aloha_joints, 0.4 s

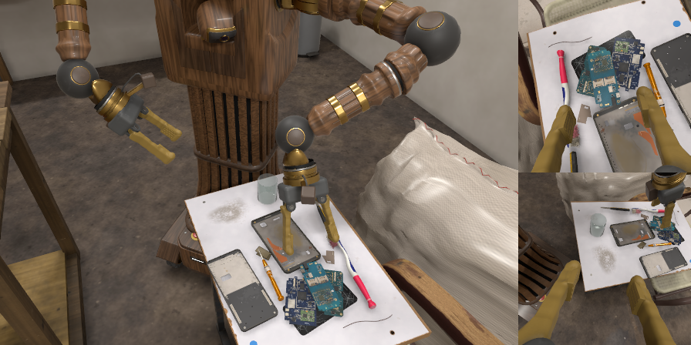R joints 124 -11 17 87 50 -51 50, 441 59 806, -26 65 -71, 93 36 0, 62. L joints 92 60 60 110 46 69 108, 483 388 696, 38 34 -86, 66 -75 0, 80. Torso joints 262. Camera 977 486 1298, -70 -29 -65, -38 92 0
[1.600, 1.053, 1.050, 1.921, 0.806, 1.198, 1.880, 0.80, 2.164, -0.188, 0.295, 1.521, 0.866, -0.886, 0.869, 0.62, 0.262]

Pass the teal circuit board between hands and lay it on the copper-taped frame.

[1.589, 1.047, 1.047, 1.904, 0.800, 1.183, 1.882, 0.66, 2.163, -0.188, 0.295, 1.520, 0.866, -0.886, 0.869, 0.62, 0.262]
